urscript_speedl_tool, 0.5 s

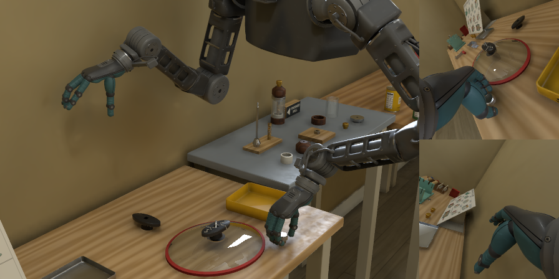R -309 477 1431, -30 94 -16, -81 -34 -48, 96, tips 15 -12 123, 21 106 124, 4 106 125, -13 107 122. L 188 801 1342, -1 100 1, 84 0 54, 40, tips 14 -18 124, 22 -74 125, 4 -73 125, -13 -71 122. Base. Camera 1622, 0 37 93, 100 0 0

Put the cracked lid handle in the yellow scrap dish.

speedl(in_tool([0.000, 0.000, 0.000, 0.00, 0.00, 0.00]), a=5) # right
rq_move(0) # right
set_thumb([0.000, 0.000, 0.000]) # right
set_index([0.000, 0.000, 0.000]) # right
set_middle([0.000, 0.000, 0.000]) # right
set_ring([0.000, 0.000, 0.000]) # right
speedl(in_tool([0.031, -0.072, -0.106, -0.01, 0.00, 0.61]), a=5) # left
rq_move(84) # left
set_thumb([0.000, 0.004, 0.000]) # left
set_index([-0.001, -0.005, 0.000]) # left
set_middle([0.000, -0.006, 0.000]) # left
set_ring([0.000, -0.012, 0.000]) # left
set_base([0.000, 0.000, 0.000])
